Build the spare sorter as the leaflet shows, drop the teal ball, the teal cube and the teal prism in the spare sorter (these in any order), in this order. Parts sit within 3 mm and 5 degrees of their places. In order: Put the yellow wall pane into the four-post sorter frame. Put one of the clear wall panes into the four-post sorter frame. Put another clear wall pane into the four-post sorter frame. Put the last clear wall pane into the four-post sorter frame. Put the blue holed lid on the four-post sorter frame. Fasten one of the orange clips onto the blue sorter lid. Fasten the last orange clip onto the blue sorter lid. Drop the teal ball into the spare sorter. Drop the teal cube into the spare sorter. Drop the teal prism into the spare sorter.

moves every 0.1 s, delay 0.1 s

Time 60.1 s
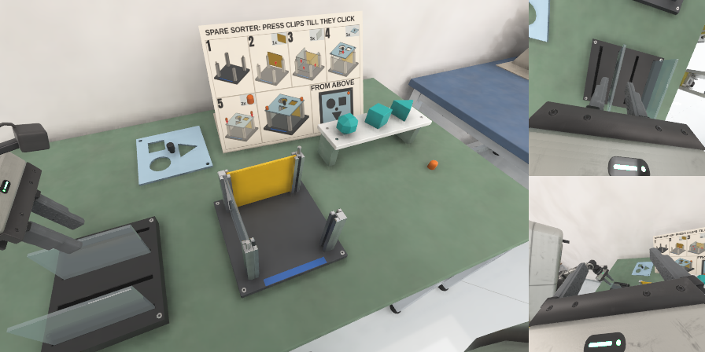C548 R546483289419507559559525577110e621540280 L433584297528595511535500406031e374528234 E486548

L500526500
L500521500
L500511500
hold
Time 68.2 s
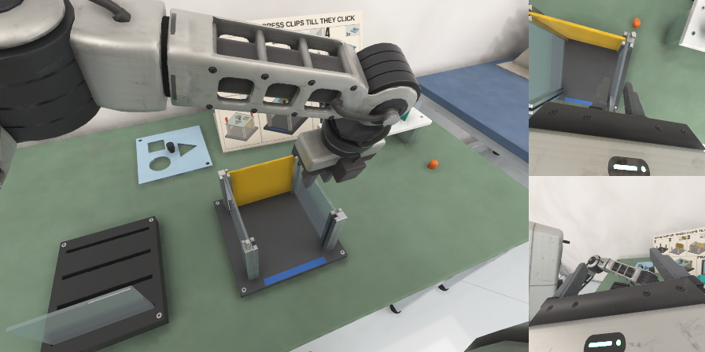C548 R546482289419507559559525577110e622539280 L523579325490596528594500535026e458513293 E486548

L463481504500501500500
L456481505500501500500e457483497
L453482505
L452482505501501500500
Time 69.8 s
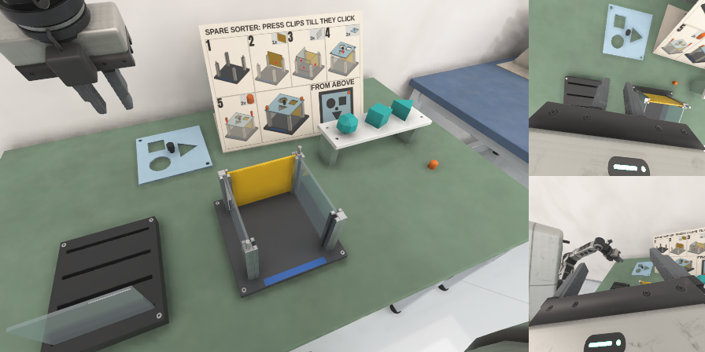C548 R546482289419507559558525577110e622539280 L442548333491594532595499530026e393502265 E486548

L454485505501500500500e484503480
L458487504501501501500
L468493503
L479498503
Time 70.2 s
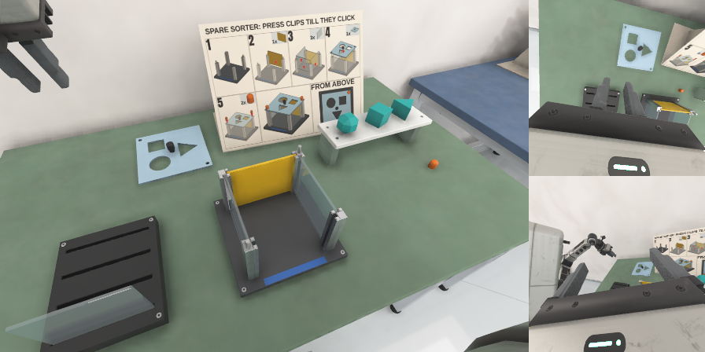C548 R546482289419507559559525577110e622539280 L425542335492594533596498529026e388503259 E486548

L489500502
hold
hold
hold
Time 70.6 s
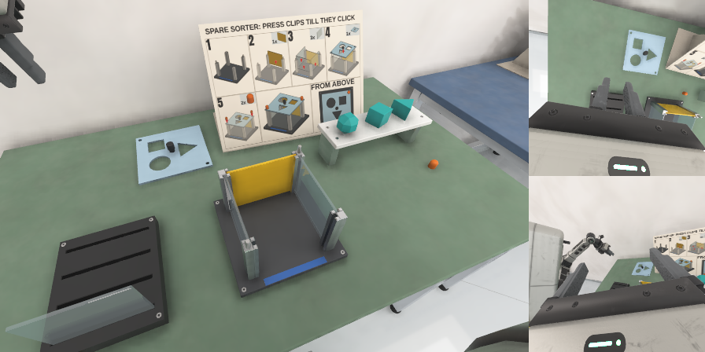C548 R546482289419507559559525577110e622539280 L419541336491594533596499529026e387504257 E486548

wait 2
R500500501
R499501502499500500500
R499502504498500499500
R498504507497501499500e499498501
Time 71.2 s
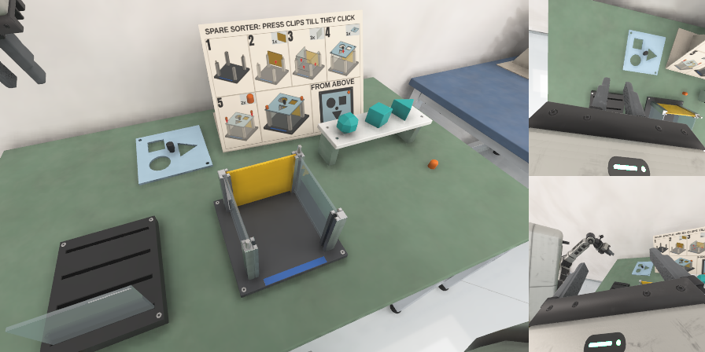C548 R546483290419508559559526577110e622539279 L419541336491594533596499529026e387504257 E486548

R497505510496501499500e497497504
R496506512495501498500e498498505
R496507513494501498500e498497504
R495509515493502497500e499495503
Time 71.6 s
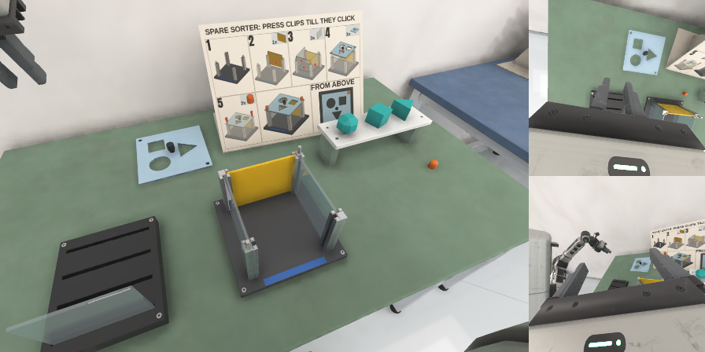C548 R544485295421514559560529574110e621538281 L419541336491594533596499529026e387504257 E486548

R494511517492502496500e500496503
R494513519491502496500e498496505
R494515520491503496500e498497505
R494517520490503495500e499496504
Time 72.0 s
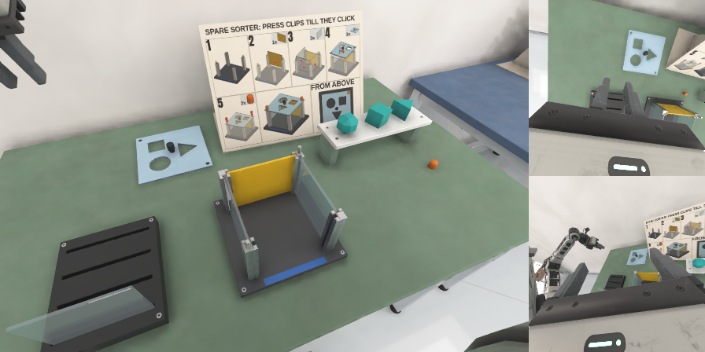C548 R541490302423526559564535568110e621537283 L419541336491594533596499529026e387504257 E486548

R494519521490504494500e498495506
R494522522490505494500e498494504
R494524522489505494500e498495504 L500500500
R495526521489505493500e498494504
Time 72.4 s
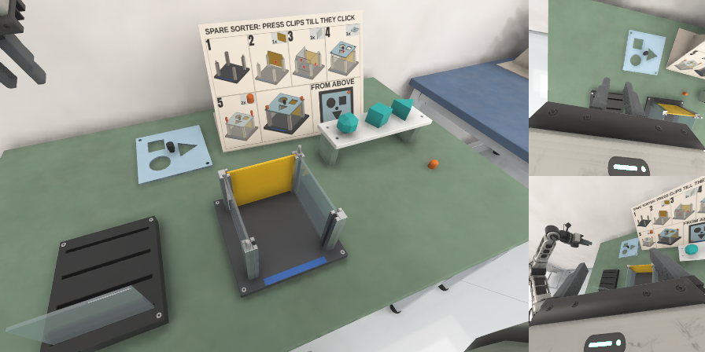C548 R538501313431544558573539556110e620534285 L419541336491594533596499529026e387504257 E486548

R496528520489505492500e498495505
R498530520490506491500e498494504
R499531519490506491500e499494503
R500531518490506491500e497494505
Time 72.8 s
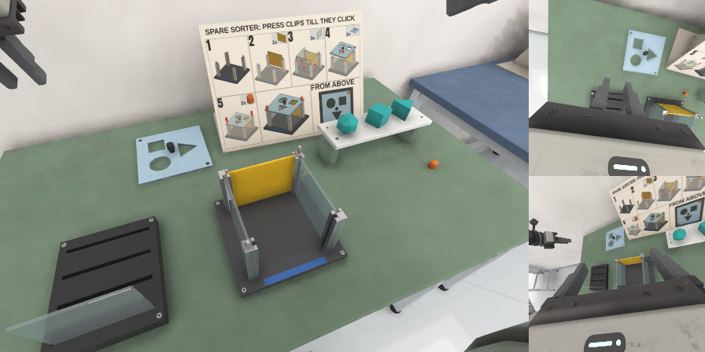C548 R537514322443562554582537544110e619531287 L419541336491594533596499529026e387504257 E486548

R502532517490507491500e498494504
R504533515491507490500e500494502
R507533512491507490500e500497502
R508532511491507490500e499496502 Le500500500
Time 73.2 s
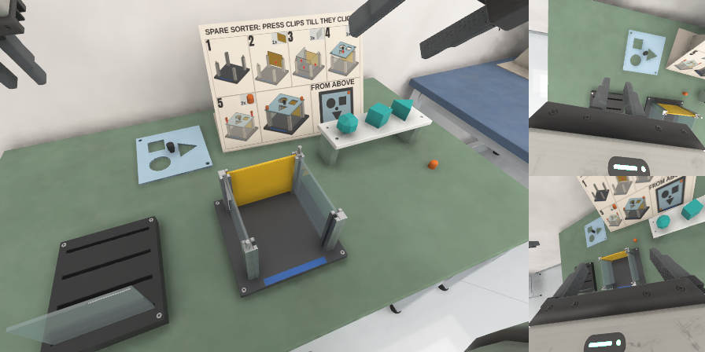C548 R538527328457575550590531531110e618530288 L419541336491594533596499529026e387504257 E486548

R509531510492507490500e499495503
R510530508493506490500e500497502
R510529507494506491500e500497502
R511526506494506491500e500496501 Le500501500
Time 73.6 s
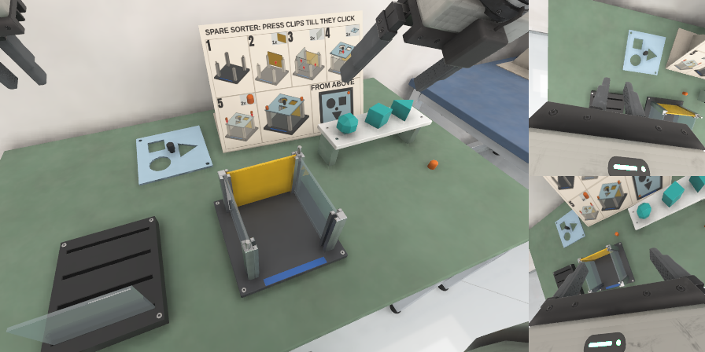C548 R543542333476587543597519517110e617528289 L419542336491594533596499529026e387504257 E486548

R512523504495505492500e500497499
R512521503496505492500e500497500 Le500500500
R511520502496505493500e499497500
R510516502496504494500e499498501
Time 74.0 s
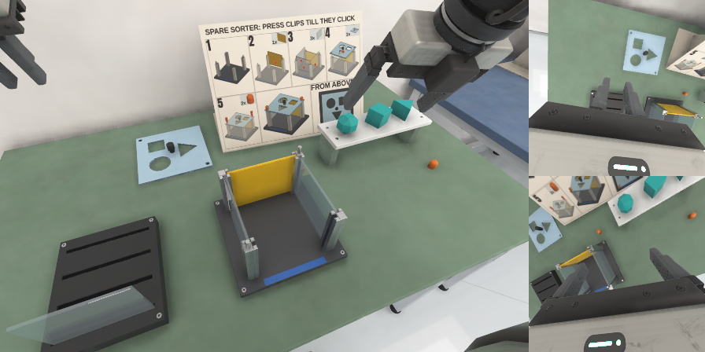C548 R548551334488591539599509509110e617526289 L419541336491594533596499529026e387504257 E486548

R509513501497503495500e499498500
R507511500498502496500e499498500
R506508500498502496500e500500501
R504506500e500500500
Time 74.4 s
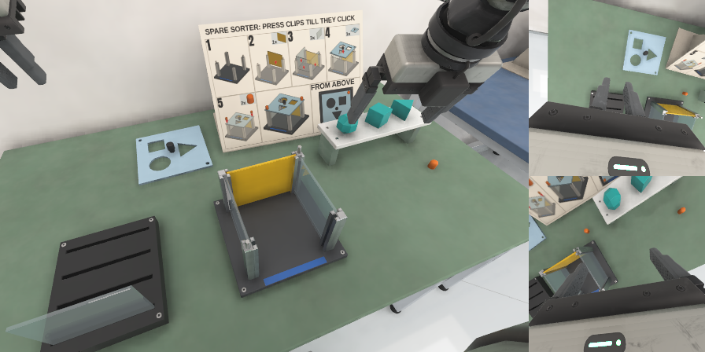C548 R552557335498594535600501504110e617526290 L419541336491594533596499529026e387504257 E486548

Re499499500
R501501500
hold
hold
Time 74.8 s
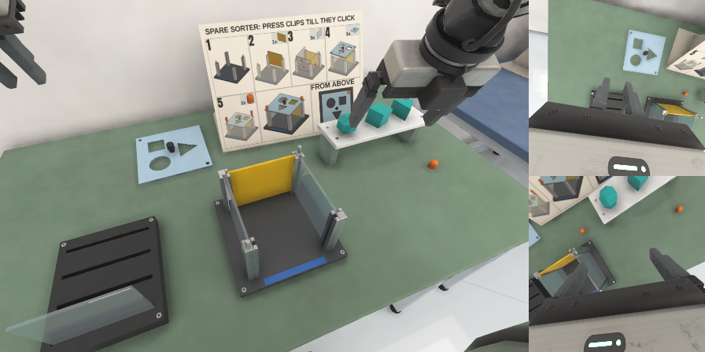C548 R552558335498594534600500504110e617525289 L419541336491594533596499529026e387504257 E486548

R498500499500500499460
R492501496500497499460
R484502492500493500460
R475504487500488500460
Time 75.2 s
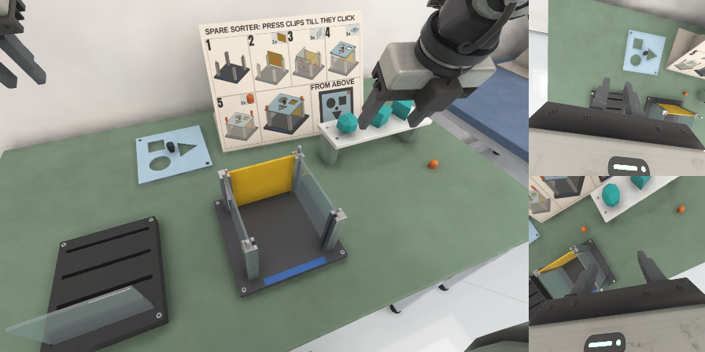C548 R548558333497594534600500509056e616525291 L419541336491594533596499529026e387504257 E486548

R468506483499484500500
R464506482499483500500
R463506481500483500500
R463507480500482499500
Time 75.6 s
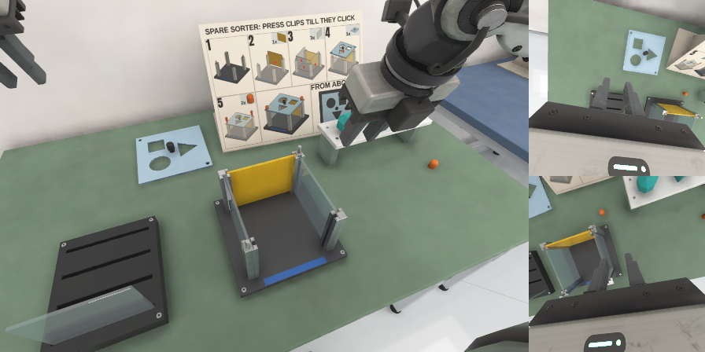C548 R535560326490594532595499531030e611526297 L419541336491594533596499529026e387504257 E486548

R463507480499482499500e477497522
R463506481499482500500e474497521
R463506480500482500500
R463507480499482500500
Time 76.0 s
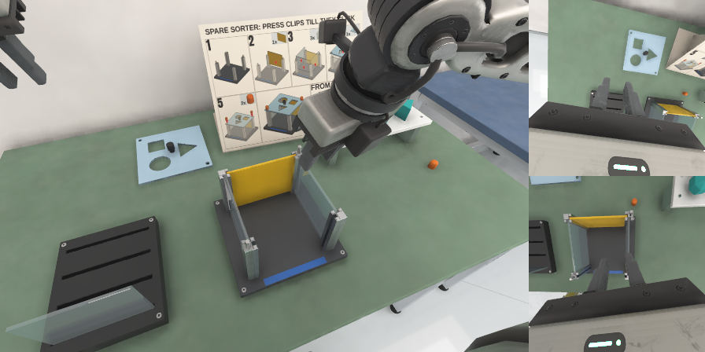C548 R517563316482594528581498558030e597526310 L419541336491594533596499529026e387504257 E486548

R463506480499482500500
R463506480500482500500
R463506480500483500500
R464506480499483500500
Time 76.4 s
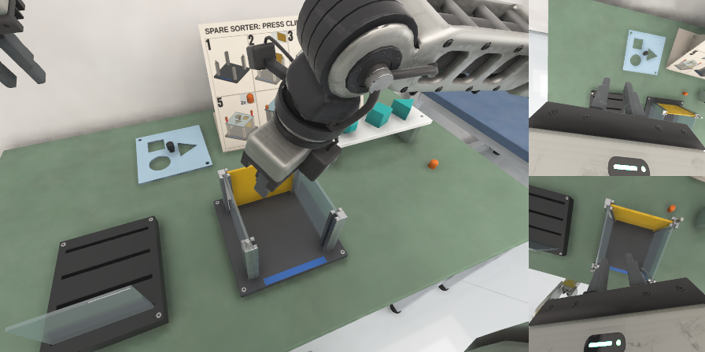C548 R500566307476595521562498578030e581527318 L419541336491594533596499529026e387504257 E486548

R464506480499482500500
R464506480500482500500
R464507480500482500500
R464507480499482500500
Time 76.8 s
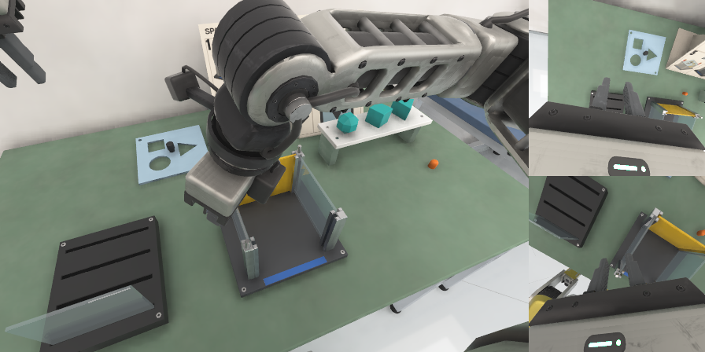C548 R486569300473595514541498591030e568528321 L419541336491594533596499529026e387504257 E486548

R464506480499482500500
R464506480500483500500
R464507480500483500500
R464507480500482500500
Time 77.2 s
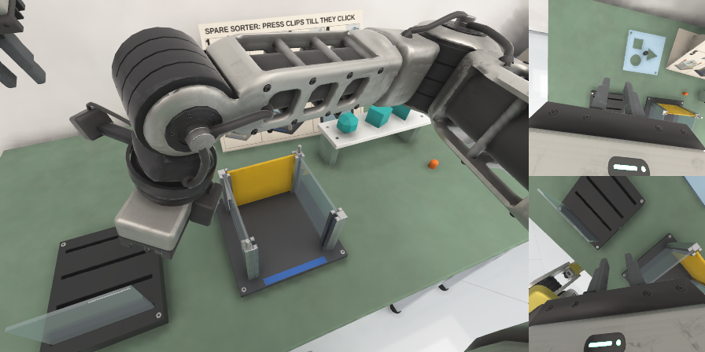C548 R470572291471595506515499599030e551530322 L419541336491594533596499529026e387504257 E486548

R465507480500482500500
R465507480499482500500
R465507480499483500500
R466507480500484500500
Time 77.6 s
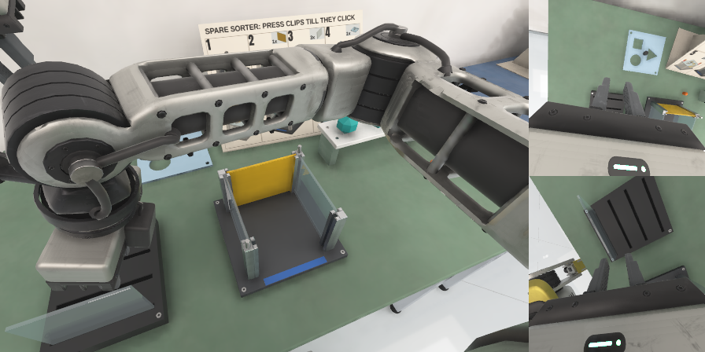C548 R452575280472596495484500599030e530532318 L419541336491594533596499529026e387504257 E486548

R469508482500485500500
R477508487500488501500
R485508492500492501500
R493505496
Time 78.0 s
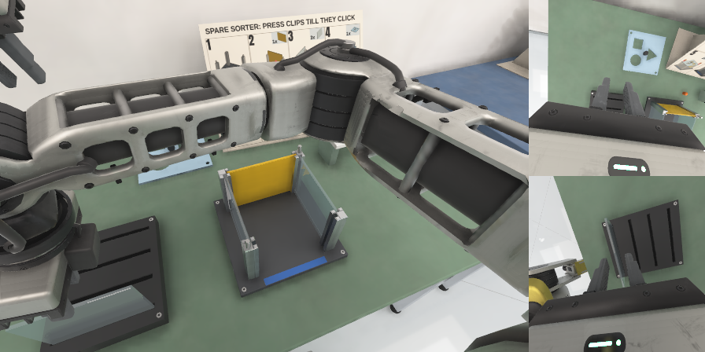C548 R442579275473596491467500594030e521534314 L419541336491594533596499529026e387504257 E486548

R498502499500499500500
R500500500
hold
hold
R500507500
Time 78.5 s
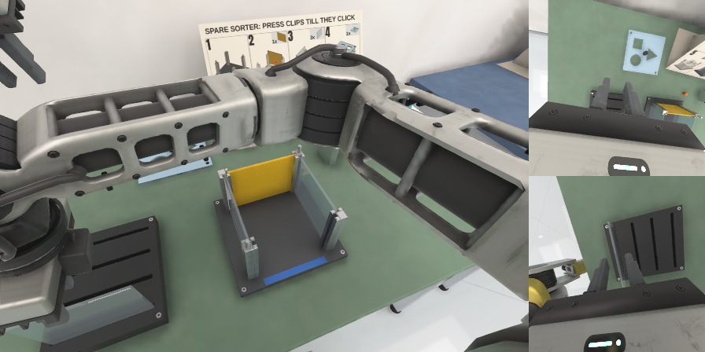C548 R441580274473596490465500594030e519534313 L419541336491594533596499529026e387504257 E486548

R501515500499500501500
R501521500
R501523499
R500520500
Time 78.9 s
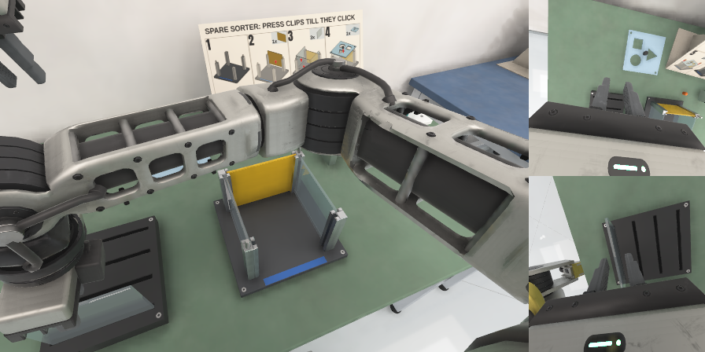C548 R441588274472596489465501594030e520539313 L419541336491594533596499529026e387504257 E486548

R500515500
R500508500
R500502500
hold
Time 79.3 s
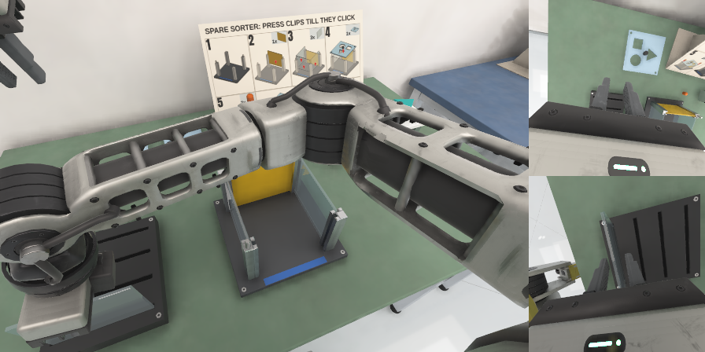C548 R441592274472596489465501594030e521541313 L419541336491594533596499529026e387504257 E486548

hold
R500500500500500500470
hold
hold
hold
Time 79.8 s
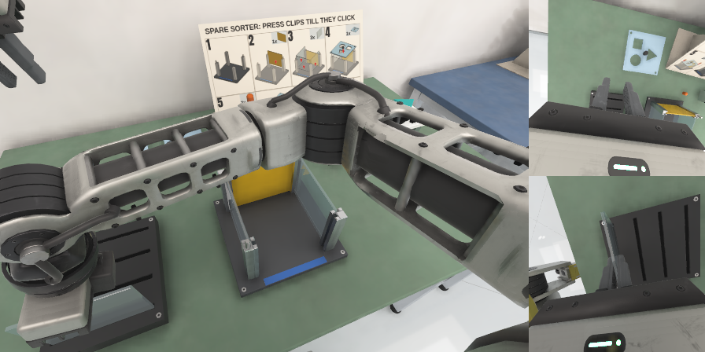C548 R441592274472596489465501594005e521541312 L419541336491594533596499529026e387504257 E486548

R500495500
R500486500
R500478500
R500473500
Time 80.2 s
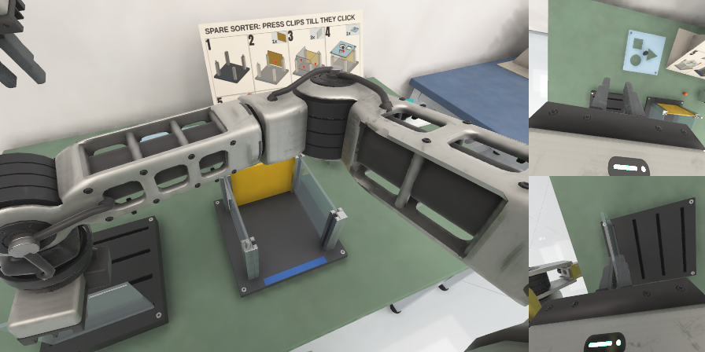C548 R441588274472596489465501594005e520539313 L419541336491594533596499529026e387504257 E486548

R500477500
R500489500
hold
hold
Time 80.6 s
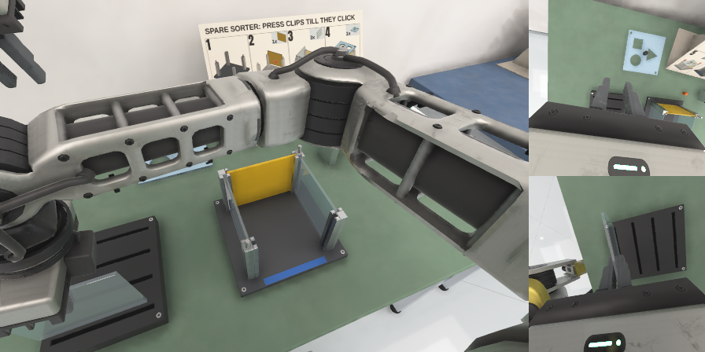C548 R441581274472596489465501594005e520535313 L419541336491594533596499529026e387504257 E486548

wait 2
R508493503
R518485507
R528477512
R534472514
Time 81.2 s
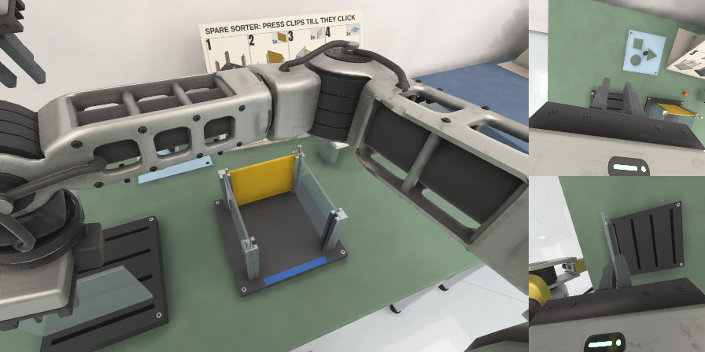C548 R446576276472595489465500594005e527532317 L419541336491594533596499529026e387504257 E486548

R538469515
R540468516
R541469516
R543472516
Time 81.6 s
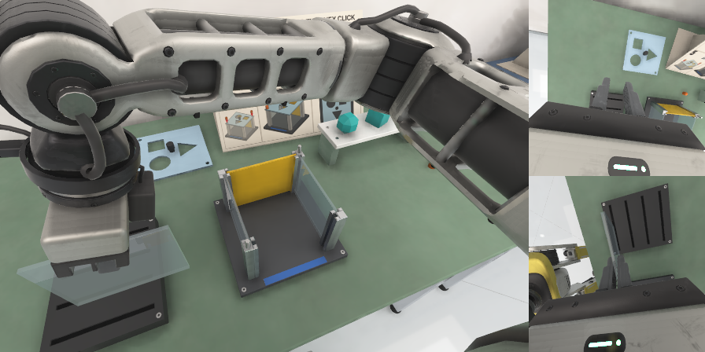C548 R461564282472595490465500594005e539528321 L419541336491594533596499529026e387504257 E486548

R546479517
R548485518
R550492518
R551498518
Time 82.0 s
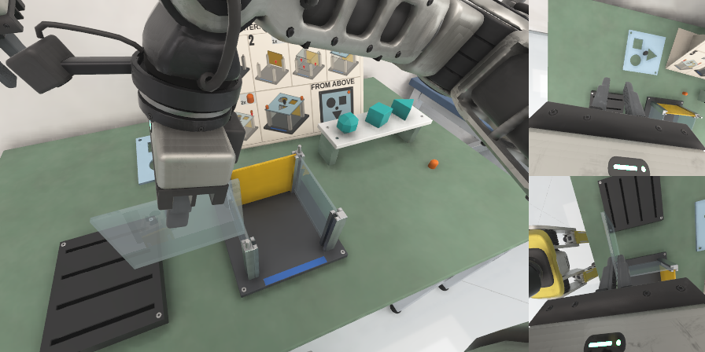C548 R484554290472595490465500594005e566526322 L419541336491594533596499529026e387504257 E486548

R551502518
R550505517
R544507514
R535508511
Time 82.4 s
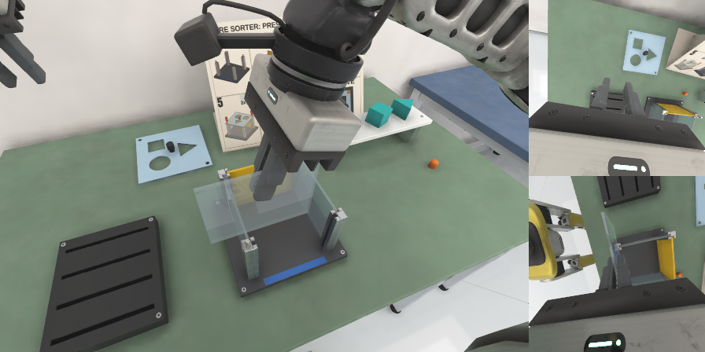C548 R503555297472595489465500594005e584529316 L419541336491594533596499529026e387504257 E486548

R520511507
R508514503501500500500
R503510501
hold
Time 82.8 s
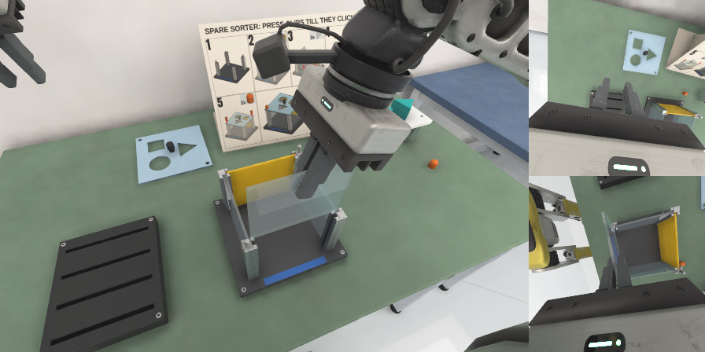C548 R514560300472596490465500594005e597533310 L419541336491594533596499529026e387504257 E486548

hold
hold
hold
R499504501
R499508502499501500500
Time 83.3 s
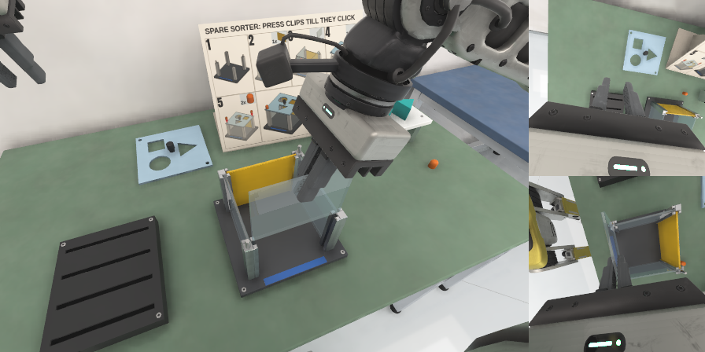C548 R514561301472596490465499594005e597534310 L419541336491594533596499529026e387504257 E486548

R500512501e503501497
R500515500e503504497
R500522500e503510496
R500529500e506514494
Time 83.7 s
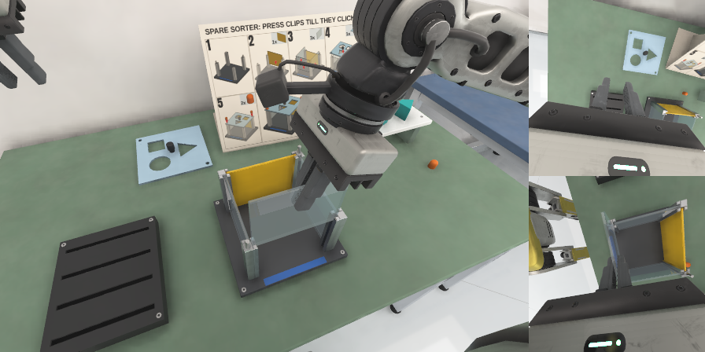C548 R514567301472595490466500594005e598535309 L419541336491594533596499529026e387504257 E486548

R501533500501500500500e505514493
R500534500e504514494
R500532500
R500528500
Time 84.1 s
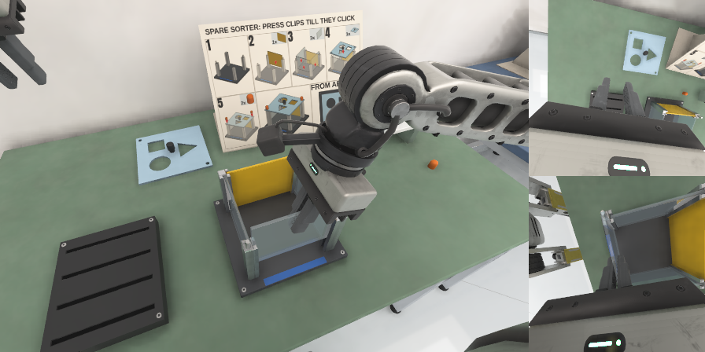C548 R514583301472596490466500594005e600543305 L419541336491594533596499529026e387504257 E486548

R501522500
R501515500
R500507500
hold
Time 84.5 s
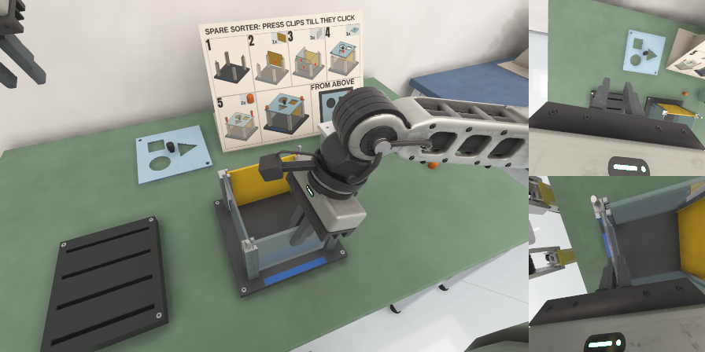C548 R514591301472596490466500594005e601546304 L419541336491594533596499529026e387504257 E486548

hold
R500500500500500500521
hold
hold
hold
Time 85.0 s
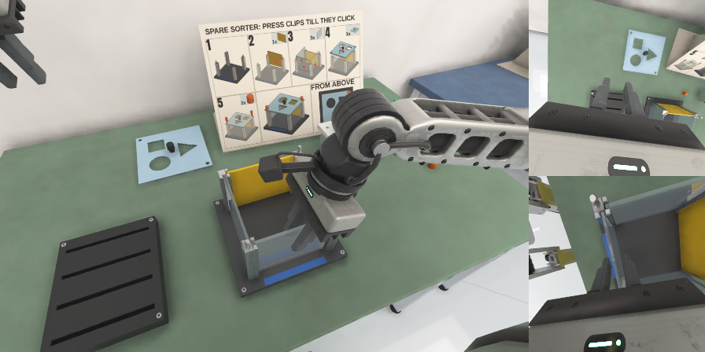C548 R514591301472596490466500594026e601546304 L419541336491594533596499529026e387504257 E486548

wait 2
R500488500 L503508506500500500517
R500476500 L507517513
R502469501 L511526520501499500500
R506464502501500499500 L514533525
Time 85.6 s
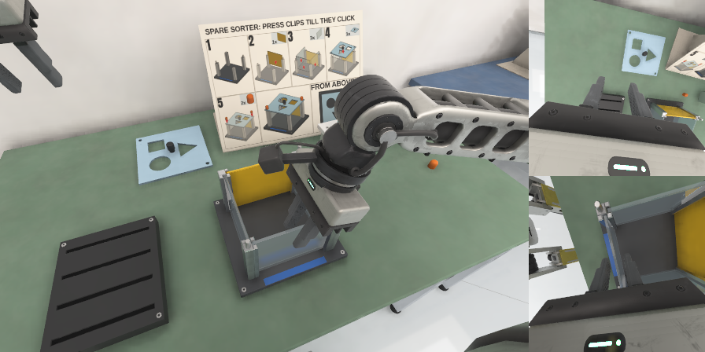C548 R514584301472596490466500594026e600542305 L421546340491594533596499529043e389506262 E486548

R517462506505499496500 L515536528501499501500
R528463510508499494500 L515537530501498501500
R534463512510499493500 L516538530
R537463513510499492500 L516538529502499500500e521513524
